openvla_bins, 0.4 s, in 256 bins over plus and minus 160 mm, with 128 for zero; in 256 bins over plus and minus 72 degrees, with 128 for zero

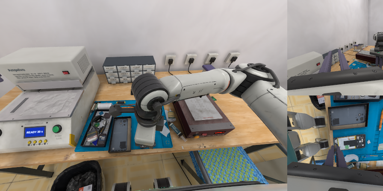R 12 175 380, 1 70 71, 17 -70 69, 9. L -370 -47 232, 62 -57 54, 79 44 -43, 24. Base. Head -5 46. Camera 487, 0 -70 -72

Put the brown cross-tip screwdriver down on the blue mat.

128 128 128 128 65 63 0 128 128 128 128 128 128 48 128 128 128 128 128
